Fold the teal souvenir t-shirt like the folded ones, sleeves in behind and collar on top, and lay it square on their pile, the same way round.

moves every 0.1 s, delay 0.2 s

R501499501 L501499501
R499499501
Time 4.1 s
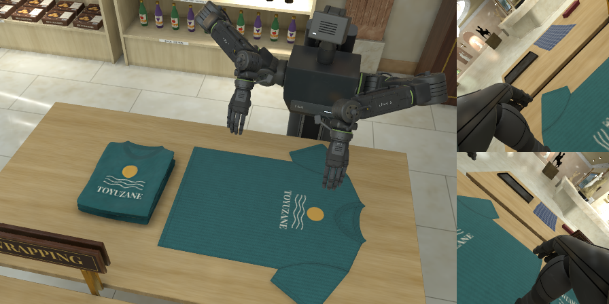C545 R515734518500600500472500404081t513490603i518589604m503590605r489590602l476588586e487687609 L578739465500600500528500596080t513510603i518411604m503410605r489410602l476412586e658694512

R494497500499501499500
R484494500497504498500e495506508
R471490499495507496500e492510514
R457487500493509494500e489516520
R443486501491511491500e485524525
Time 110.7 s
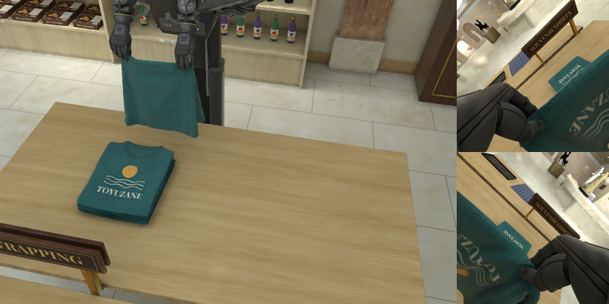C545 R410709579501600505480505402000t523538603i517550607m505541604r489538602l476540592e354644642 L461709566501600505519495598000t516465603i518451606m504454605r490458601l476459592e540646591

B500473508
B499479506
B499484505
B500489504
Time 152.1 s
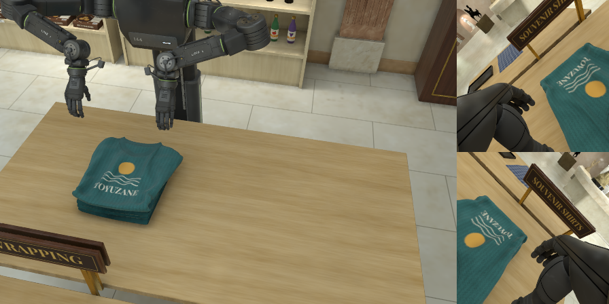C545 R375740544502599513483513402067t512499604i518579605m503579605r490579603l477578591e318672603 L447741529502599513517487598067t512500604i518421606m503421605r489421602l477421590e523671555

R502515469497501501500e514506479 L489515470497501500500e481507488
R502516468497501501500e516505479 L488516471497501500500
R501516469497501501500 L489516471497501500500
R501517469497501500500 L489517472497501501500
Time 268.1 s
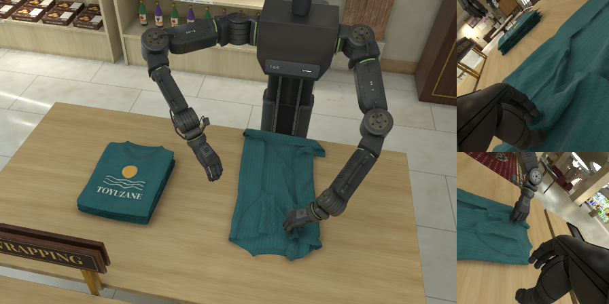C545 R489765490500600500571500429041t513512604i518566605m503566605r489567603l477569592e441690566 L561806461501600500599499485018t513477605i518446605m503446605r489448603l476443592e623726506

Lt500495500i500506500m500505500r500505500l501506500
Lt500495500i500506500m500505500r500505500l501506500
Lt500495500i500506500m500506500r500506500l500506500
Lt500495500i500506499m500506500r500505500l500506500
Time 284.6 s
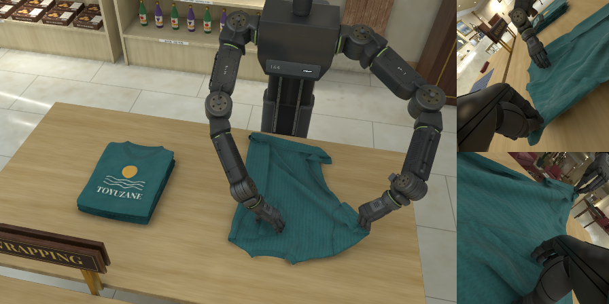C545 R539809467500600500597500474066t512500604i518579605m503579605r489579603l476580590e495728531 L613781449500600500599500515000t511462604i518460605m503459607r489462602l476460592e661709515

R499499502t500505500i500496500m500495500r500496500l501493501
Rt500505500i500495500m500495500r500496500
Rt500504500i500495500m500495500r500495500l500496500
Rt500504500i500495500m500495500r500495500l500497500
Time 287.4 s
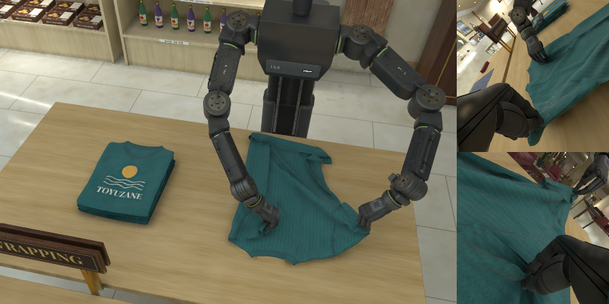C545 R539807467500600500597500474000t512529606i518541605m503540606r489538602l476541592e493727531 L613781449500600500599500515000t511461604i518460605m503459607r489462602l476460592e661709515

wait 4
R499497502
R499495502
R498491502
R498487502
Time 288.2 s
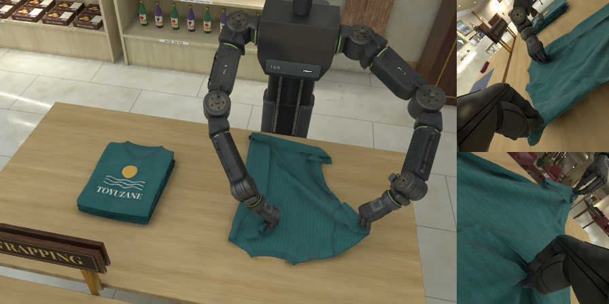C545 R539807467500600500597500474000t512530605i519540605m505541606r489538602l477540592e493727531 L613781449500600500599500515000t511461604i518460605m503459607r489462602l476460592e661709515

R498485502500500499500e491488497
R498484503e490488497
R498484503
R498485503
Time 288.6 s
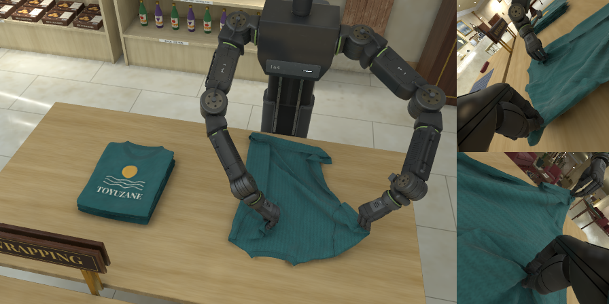C545 R539804467500600500597500475000t512530605i519540605m505541606r489538602l477540592e490725531 L613781449500600500599500515000t511462604i518460605m503459607r489462602l476460592e661709515

R498485503
R498485503
R498487502
R498490501
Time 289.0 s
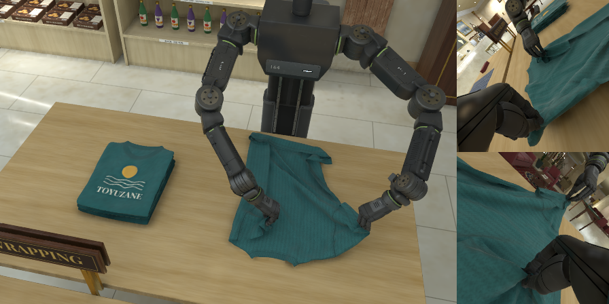C545 R539799468500600500597500474000t512530605i519540605m505541606r489538602l477540592e486721530 L613781449500600500599500515000t511462604i518460605m503459607r489462602l476460592e661709515

R499494502
hold
hold
hold
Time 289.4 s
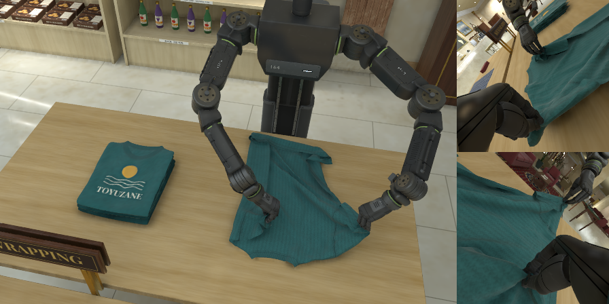C545 R538796468500600500597500474000t512530605i519540605m505541606r489538602l477540592e484719530 L613781449500600500599500515000t511462604i518460605m503459607r489462602l476460592e661709515

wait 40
R500497501 L499499502
R500495502
R500490502499499499500
R500486503499498499500
R502481503498497499500 L498499502
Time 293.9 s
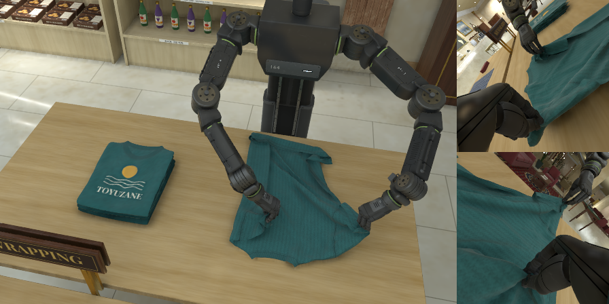C545 R539795468500600500597500474000t512530605i519541605m505541606r489538602l477540592e484719530 L613781450500600500599500515000t511462604i518460605m503459607r489462602l476460592e661709515

R503479504498496498500 L498498502500499500500
R506479505497495498500 L497498502
R507481505497495498500
R509485505497495498500 L497499502
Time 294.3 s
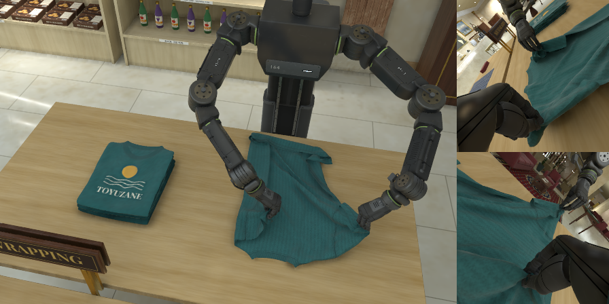C545 R539790468502600498597498477000t512530605i519541605m505541606r489538602l477540592e481716530 L612781450500600500599500515000t511461604i518460605m503459607r489462602l476460592e661709515

R510491505497494497500 L497499502
R513496504497493497500 L497499502
R516499504497492497500e511505497 L497499502
R519502504496491496500e514507497 L496499502
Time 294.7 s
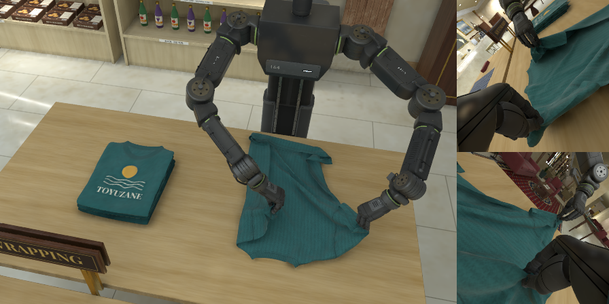C545 R542785469504600494599495484000t512530605i519541605m505541606r489538602l477540592e479714531 L612780450500600500599500516000t511461604i518460605m503458607r489462602l476460592e661709515

R520504504496491496500 L496499502
R520505504496491496500 L496499502
R518506504496491496500 L497499502
R516508503496491496500 L497499502
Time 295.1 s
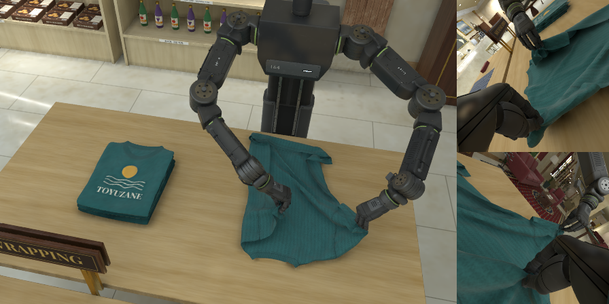C545 R549785470509599491599491494000t512530605i519541605m505541606r489538602l477540592e483716530 L611780450500600500599500516000t511461604i518460605m503458607r489462602l476460592e661709515

R514511502497492497500 L497498502
R513515502497493497500 L497498502
R511518502497494497500 L497499502
R510519502497494497500
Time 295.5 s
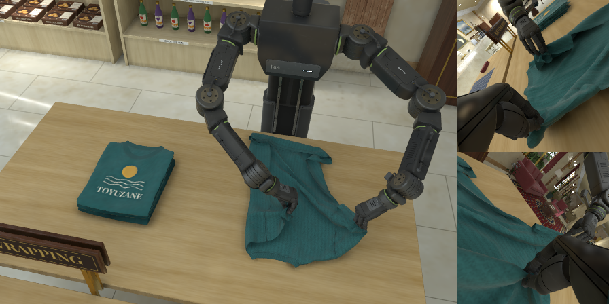C545 R555788470514598488599487505000t512530605i519541605m505541606r489538602l477540592e488721529 L610781450500600500599500516000t511461604i518460605m503458607r489462602l476460592e661709515

R509519503497494497500 L497499502
R508518502
R507517502
R506515501500499499500 L498499501
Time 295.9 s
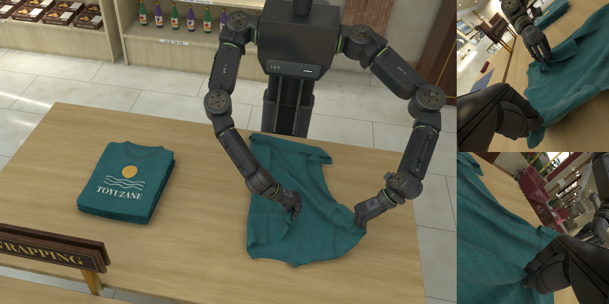C545 R559794470518597486598484512000t512531605i519541605m505541606r489538602l477540592e495726530 L609781451500600500599500516000t511461604i518460605m503458607r489462602l476460592e661709515

R504512501
R502509501
R501505502
R500502502
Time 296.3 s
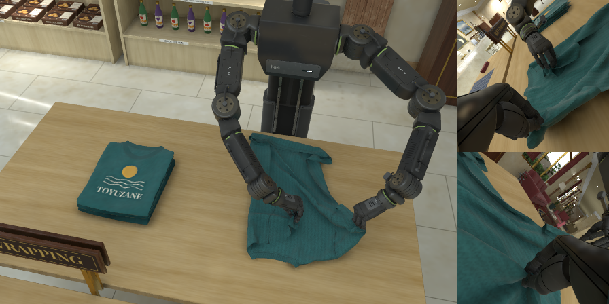C545 R561800470520597486597482515000t512531605i519541605m505541606r489538602l477540592e502730531 L609781451500600500599500516000t511461604i518460605m503458607r489462602l476460592e661709515

hold
hold
hold
R498499502500500501500
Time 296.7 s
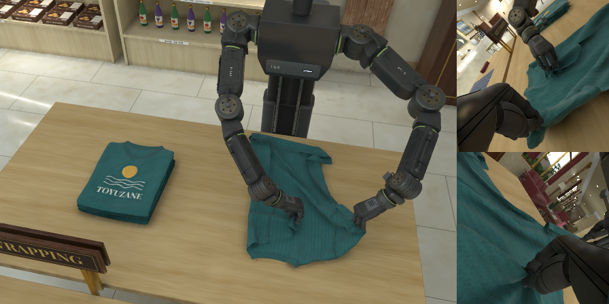C545 R562802470520597486597482515000t512531605i519541605m505541606r489538602l477540592e504730531 L609781451500600500599500516000t511461604i518460605m503458607r489462602l476460592e660709515

R497500502
R494501502500500502500
R493502503501500502500
R492502503501500503500
R493503503501500503500
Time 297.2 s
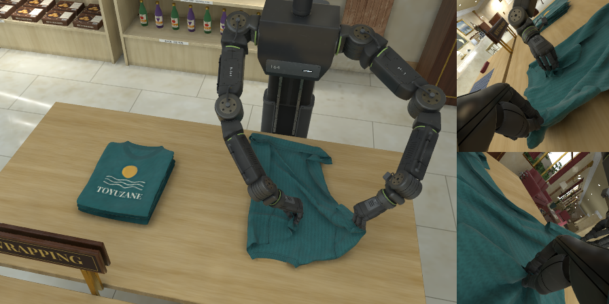C545 R561802470518597486598484515000t512531605i519541605m505541606r489538602l477540592e504730531 L609781451500600500599500516000t511461604i518460605m503458607r489462602l476460592e660709515

R493503503
R493504503
R493505503
R494506503
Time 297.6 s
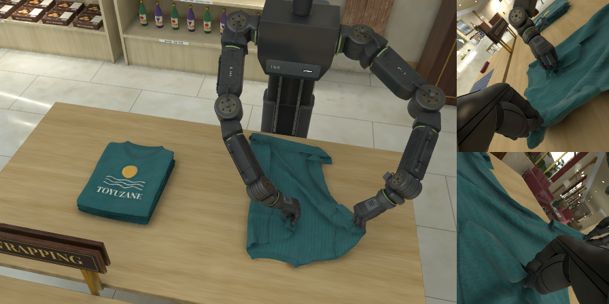C545 R559804470515598487598486514000t512531605i519541605m505541606r489538602l477540592e503730531 L609781451500600500599500516000t511461604i518460605m503458607r489462602l476460592e660709515

R496505503
R497504503
hold
hold
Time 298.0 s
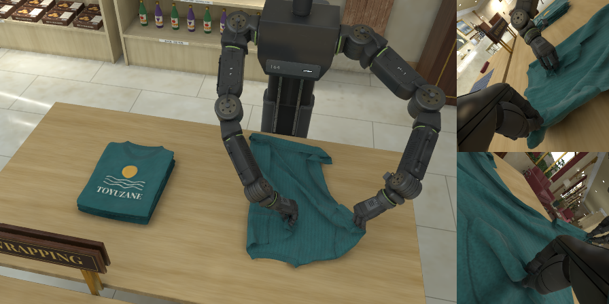C545 R557806471515598487598487514000t512531605i519541605m505541606r489538602l477540592e504731531 L609781451500600500599500516000t511461604i518460605m503458607r489462602l476460592e660709515

hold
R499498502501500500500t505536480i496480489r500501500
Rt504525488i498490495m499497497r499507501l499505501
R500497502t501501498i500510501m499509499r499518502l497515502
Rt501482500i499524501m499523500r499524501l499526500
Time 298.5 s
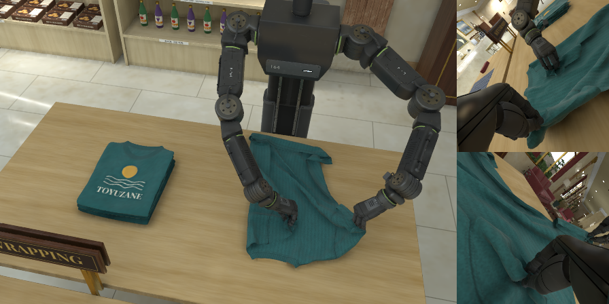C545 R557806471515598488598486514000t512531605i519541605m505541606r489538602l477540592e504731531 L609781451500600500599500516000t511461604i518460605m503458607r489462602l476460592e660709515

R501497502t500477500i499522500m500522500r500520499l501521499
Rt500479500i498517499m500515500r501511499
R501497501t500491500i499508499m500508500r501508499l502507499
Rt500498500m500504500l501504499
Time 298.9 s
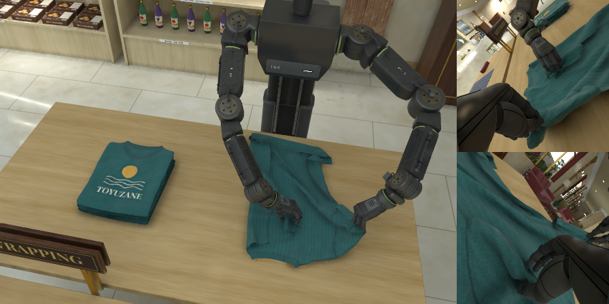C545 R557806471515598488598486514034t513516605i518562606m503562606r488562603l475564593e504731531 L609781451500600500599500516000t511461604i518460605m503458607r489462602l476460592e660709515

R501498501
Rt500501500
R501498502
R500497502
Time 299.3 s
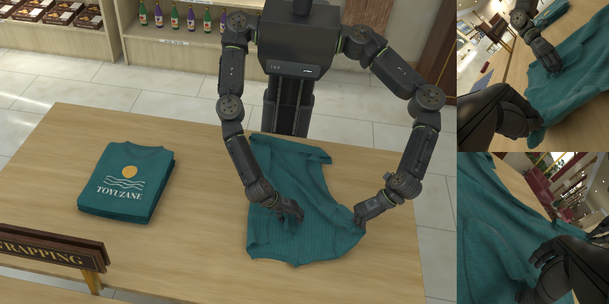C545 R558805471515598488598486514044t513511605i517567605m503567606r489568603l477569592e505731531 L609781451500600500599500516000t511461604i518460605m503458607r489462602l476460592e660709515

R500497502
R500497502
hold
hold
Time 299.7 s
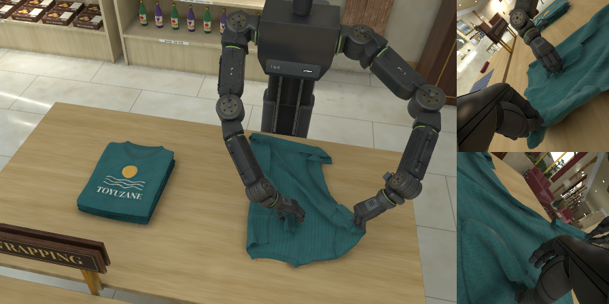C545 R558805471515598488598486514043t513511605i517567605m503567606r489568603l477569592e505731531 L609781451500600500599500516000t511461604i518460605m503458607r489462602l476460592e660709515

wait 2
R499497502
R499494502
R499489502
R499483502e488490495
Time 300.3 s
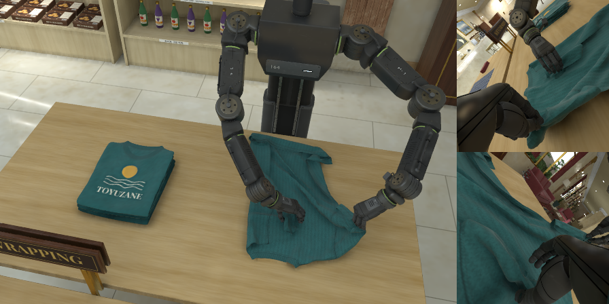C545 R558804471515598488598486514043t513511605i517567605m503567606r489568603l477569592e505731531 L609781451500600500599500516000t511461604i518460605m503458607r489462602l476460592e660709515

R499478501500501499500e483487494
R499473501e481485494 Le498497498
R497470502501503500500
R494468504502506501500
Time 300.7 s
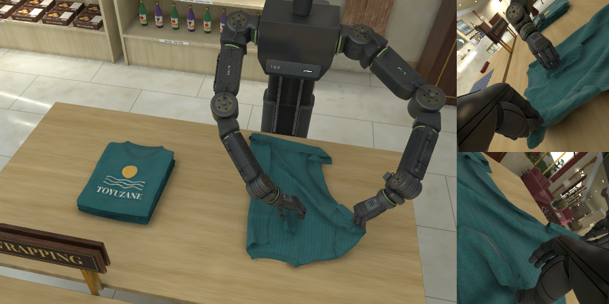C545 R558799471515598488598486514043t513511605i517567605m503568606r489568603l477569592e500728530 L609781451500600500599500516000t511461604i518460605m503458607r489462602l476460592e660709515

R487468506503509503500
R481468508503511503500
R474469511503512503500
R468470513504512503500
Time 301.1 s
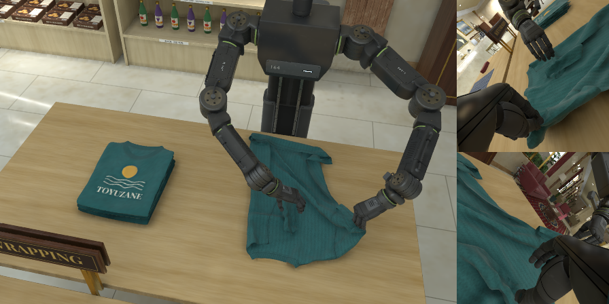C545 R556789471513599489599488506043t513511605i517567605m503568606r489568603l477569592e490722529 L609781451500600500599500516000t511461604i518460605m503458607r489462602l476460592e660708514

R464473514504512503500e461471508
R463476514504512503500e464472510
R464480513504512503500e467474512
R465483513503512502500e469478514
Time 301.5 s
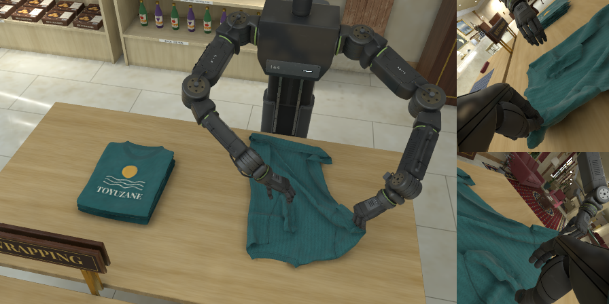C545 R545779476508599491599492492043t513511605i517567605m503568606r489568603l477569592e476712532 L609780451500600500599500516000t511461604i518460605m503458607r489462602l476460592e660708514

R466486513503513502500
R466487513502513501500
R466488513502513501500
R466488513502513500500
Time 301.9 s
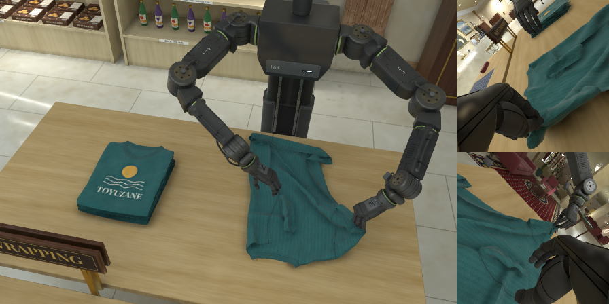C545 R534774480504600494597495477043t513511605i517567605m503568606r489568603l477569592e465704537 L609781451500600500599500516000t511461604i518460605m503458607r489462602l476460592e660708514

R466489513502513501500
R465490513502513501500e477485522
R465491514502513501500e477484524
R464491514502513500500e478486525
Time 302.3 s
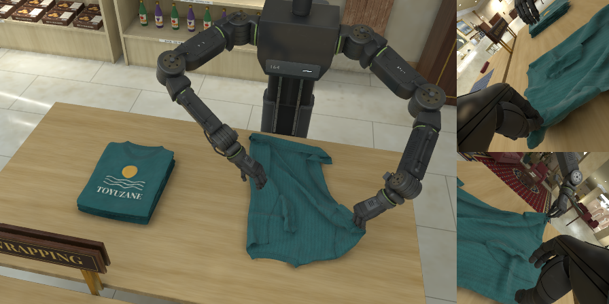C545 R522770485503600495592496462043t513511605i517567605m503568606r489568603l477569592e456698545 L609780451500600500599500516000t511461604i518460605m503458607r489462602l476460592e660708514

R464492515502513500500
R463492514502513501500
R463493514502513501500
R463495514502513501500
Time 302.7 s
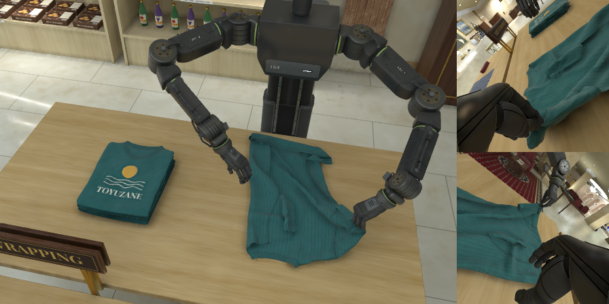C545 R510767490502600497585497448043t513511605i517567605m503568606r489568603l477569592e448693554 L609781451500600500599500516000t511461604i518460605m503458607r489462602l476460592e660708514

R466496513502512501500
R469497512501511501500
R474498511501509500500e490496519
R479499509501507500500
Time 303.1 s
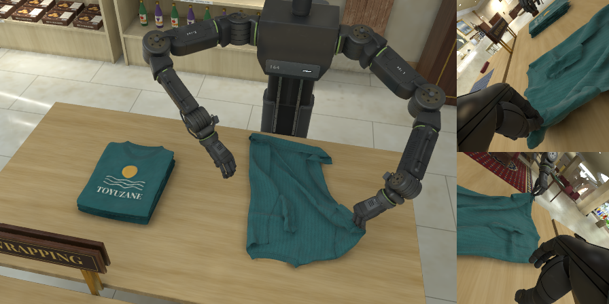C545 R498766495501600499577499436043t513511605i517567605m503568606r489568603l477569592e442691564 L609780451500600500599500516000t511461604i518460605m503458607r489462602l476460592e660708514

R486499507501505500500
R491499505
R495499503500502501500
hold
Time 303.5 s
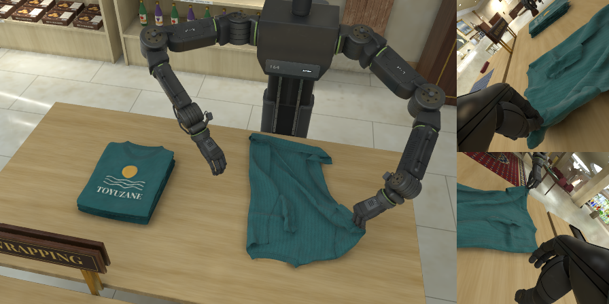C545 R492765498501600500571499430043t513511605i517567605m503568606r489568603l477569592e440690571 L609780451500600500599500516000t511461604i518460605m503458607r489462602l476460592e660708514

hold
hold
hold
hold
hold
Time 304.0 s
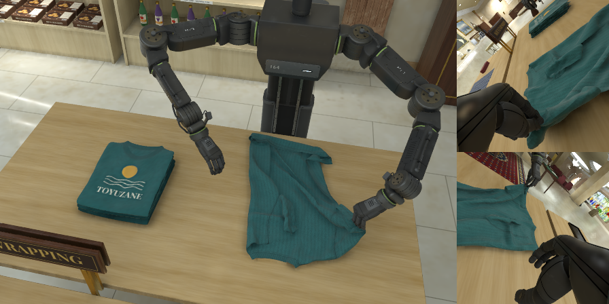C545 R491765498500600500570500429043t513511605i517567605m503568606r489568603l477569592e439690572 L609780451500600500599500516000t511461604i518460605m503458607r489462602l476460592e660708514

R501500501
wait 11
R502500500t500498500i500503500m500502500r500503500l500503500
R504500499500499500500t500492500i500508500m500508500r500508500l501506500
R508500498500498500500t500491500i500509500m500509500r500509500l501507500
R511500497500497500500
R516500495500496500500l500503499
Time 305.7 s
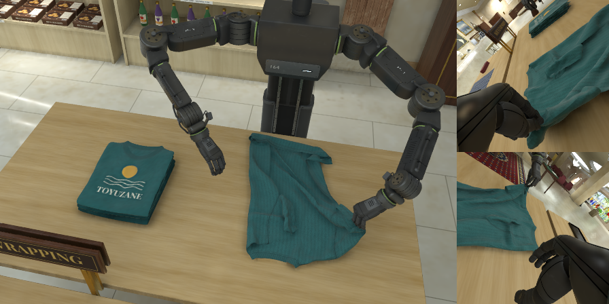C545 R491766498500600500571500429048t513509605i517570605m503570606r489571603l477572592e440690571 L609780451500600500599500516000t511461604i518460605m503458607r489462602l476460592e660708514

R520501493500494500500
R524502491500493500500
R528504489500492500500
R531505488500492500500
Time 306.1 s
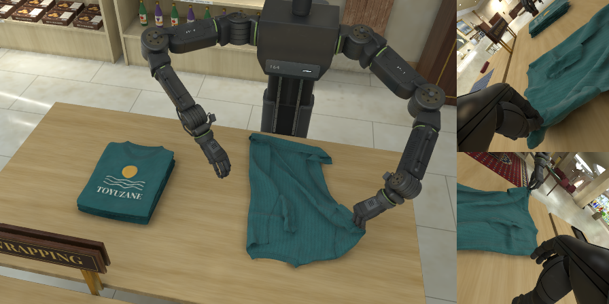C545 R496766496500600500574500432061t513502605i517576605m503577606r489577603l478576591e441690566 L609780451500600500599500516000t511461604i518460605m503458607r489462602l476460592e660708514

R532506487499491500500e518504471
R532507488499491499500e521506469
R532508488499491499500
R532509488500491500500
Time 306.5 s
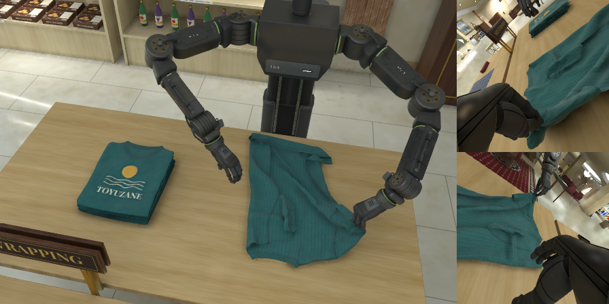C545 R505768491500600501580501440062t513502605i517576605m503577606r489577603l477577591e446692557 L609780451500600500599500516000t511461604i518460605m503458607r489462602l476460592e660708514

R531509488500491500500
R531510488499490500500
R530511488499490500500
R530511488499491500500
